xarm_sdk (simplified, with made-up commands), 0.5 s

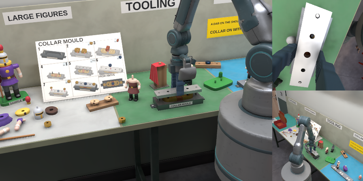R 400 104 65, -8 2 -100, -97 22 8, 53. Base. Camera -608 779 691, 81 -37 -45, -44 -90 -5
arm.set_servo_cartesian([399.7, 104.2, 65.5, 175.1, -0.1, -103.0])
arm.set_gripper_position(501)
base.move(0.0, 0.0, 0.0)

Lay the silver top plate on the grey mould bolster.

arm.set_servo_cartesian([400.0, 103.2, 60.2, 175.3, 0.0, -103.0])
arm.set_gripper_position(408)
